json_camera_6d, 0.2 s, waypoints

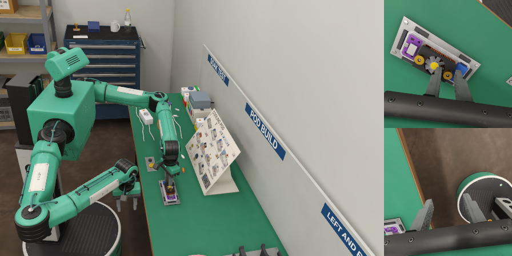R -278 339 1383, -9 84 54, -97 5 -24, 55. L -118 268 1632, -10 83 54, -58 -49 65, 23. Base. Camera 1167, 10 -84 -54
{"right": {"position": [-0.278, 0.339, 1.383], "rotation": [0.233, 0.541, -0.808, -0.968, 0.053, -0.243], "gripper": 0.055}, "left": {"position": [-0.118, 0.268, 1.632], "rotation": [-0.809, 0.253, -0.531, -0.580, -0.489, 0.651], "gripper": 0.023}, "base": [0.000, 0.000, 0.000]}

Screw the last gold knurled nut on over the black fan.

{"right": {"position": [-0.278, 0.339, 1.383], "rotation": [0.233, 0.540, -0.809, -0.968, 0.053, -0.243], "gripper": 0.055}, "left": {"position": [-0.117, 0.268, 1.632], "rotation": [-0.426, 0.457, -0.781, -0.899, -0.308, 0.310], "gripper": 0.023}, "base": [0.000, 0.000, 0.000]}
